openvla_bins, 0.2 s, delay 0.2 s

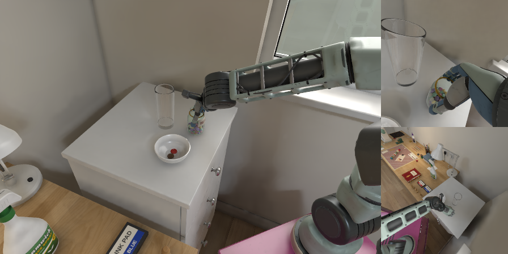R 16 -37 834, -34 68 65, 15 -65 75, 67, tips 13 -1 105, 18 79 106, 3 80 105, -10 80 102, -23 81 90. Camera 1465, 4 -75 -66

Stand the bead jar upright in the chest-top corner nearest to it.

128 128 128 128 128 128 121 128 124 128 128 125 128 128 133 128 128 122 128 128 119 128
